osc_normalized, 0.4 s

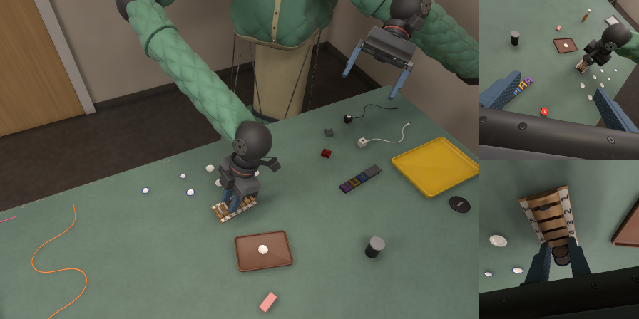R 891 216 27, 25 -17 -95, 56 83 0, 26. L 579 442 266, 81 -14 -57, -1 -98 22, 110. Camera 1319 444 766, -59 -28 -76, -42 91 0

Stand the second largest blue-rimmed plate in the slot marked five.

[0.000, -0.001, -0.004, 0.000, 0.000, 0.000, 0.25, 0.000, 0.000, 0.000, 0.000, 0.000, 0.000, -1.00]
